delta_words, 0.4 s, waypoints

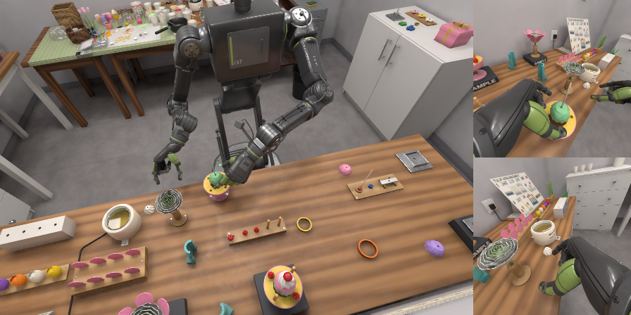R -294 725 478, 13 71 -69, -98 0 -19, 45, tips 15 6 124, 15 88 125, 6 44 74, -10 40 66, -22 39 60. L -94 690 462, -66 73 18, 28 1 96, 54, tips 15 0 125, 15 -93 126, 7 -43 74, -10 -40 66, -22 -39 60. Base. Camera 820, -4 79 62, 100 6 0

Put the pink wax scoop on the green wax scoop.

R right 0 tipaway 0 open 1t500500500i500500500m500500500r500500500l500500500 L right 155 down 8 away 15 ccw 6 open 1t500500500i500500500m500500500r500500500l500500500 B500500500
